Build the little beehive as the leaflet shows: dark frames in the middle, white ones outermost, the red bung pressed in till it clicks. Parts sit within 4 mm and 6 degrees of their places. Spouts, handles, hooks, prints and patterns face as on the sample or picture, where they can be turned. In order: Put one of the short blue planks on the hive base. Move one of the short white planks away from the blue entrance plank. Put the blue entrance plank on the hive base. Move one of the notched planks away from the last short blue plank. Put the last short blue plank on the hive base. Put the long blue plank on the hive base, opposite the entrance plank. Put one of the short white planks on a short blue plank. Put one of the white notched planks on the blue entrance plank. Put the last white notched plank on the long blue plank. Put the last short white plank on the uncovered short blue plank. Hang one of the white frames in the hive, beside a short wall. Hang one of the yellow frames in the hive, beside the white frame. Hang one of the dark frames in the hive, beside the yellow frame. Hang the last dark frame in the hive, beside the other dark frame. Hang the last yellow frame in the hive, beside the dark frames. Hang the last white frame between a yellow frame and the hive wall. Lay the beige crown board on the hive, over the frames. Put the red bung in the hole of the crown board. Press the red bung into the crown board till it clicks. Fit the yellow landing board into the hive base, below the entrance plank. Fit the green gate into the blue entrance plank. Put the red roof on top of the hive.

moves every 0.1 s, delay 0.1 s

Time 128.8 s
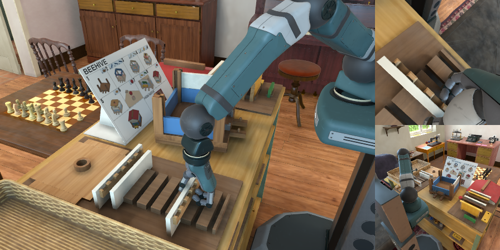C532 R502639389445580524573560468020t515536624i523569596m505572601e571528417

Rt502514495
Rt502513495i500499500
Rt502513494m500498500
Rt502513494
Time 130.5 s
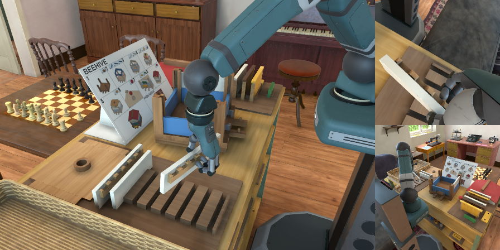C532 R506616401456580541557560445014t516544621i523571596m505574602e580512427

R508486521500520500500
R508487521500519500500
R507486521500519500500
R507486521500519501500
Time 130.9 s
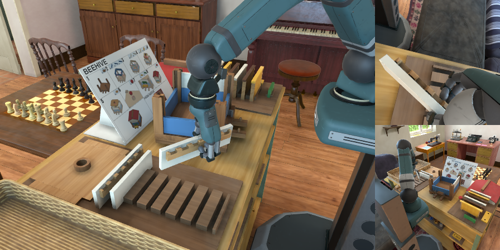C532 R510610410469580552539560430014t516544621i523571596m505574602e584508432

R507486521500519501500
R507486521500519500500
R507486521500519500500
R507486521500519500500
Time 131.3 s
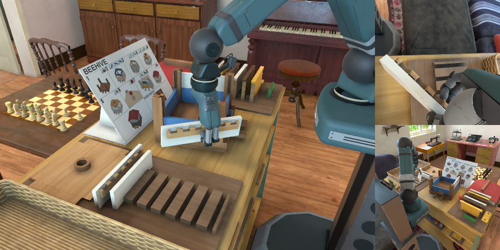C532 R514604419485580558517560422014t516544621i523571596m505574602e588503437

R508486521500519500500
R507486521500519500500
R507487521500519500500
R507486521499519501500
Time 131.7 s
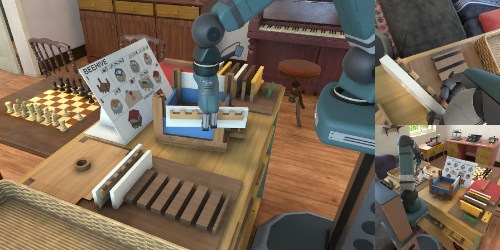C532 R517599427499580560497560420014t516544621i523571596m505574602e591501440

R507486521499519501500
R507486521500519500500
R507486521500519500500
R507487522500519500500
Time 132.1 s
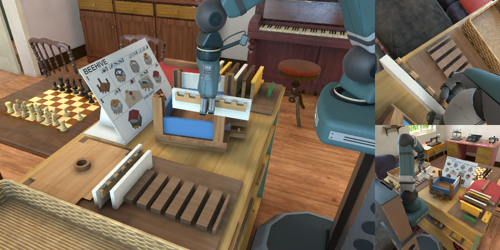C532 R521593436515581557474559423014t516544621i523571596m505574602e596497445

R508488522499519500500
R507490521499519500500
R506494521499519501500
R507497522499519501500
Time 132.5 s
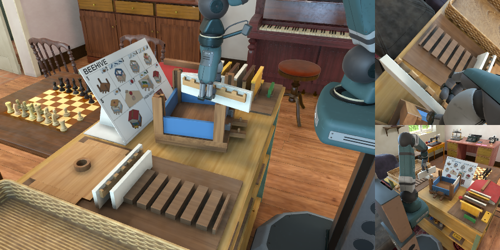C532 R525588446532581549451558435014t516544621i523571596m505574602e602495450

R508498522499519500500
R507499522499519500500
R507500522499519500500
R507499522499519500500
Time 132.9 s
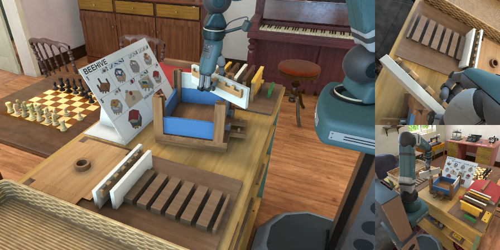C532 R529588455544582537434557451014t516544621i523571596m505574602e605494453

R507499522499519501500
R507499522500519501500
R508499522499518500500
R508500522499519500500
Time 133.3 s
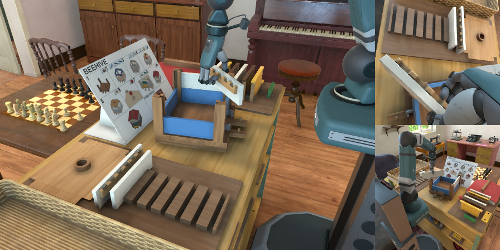C532 R532588462551583524423556469014t516544621i523571596m505574602e607493455

R507500522499519501500
R507499522500519501500
R508499522500518501500
R508500522499518501500
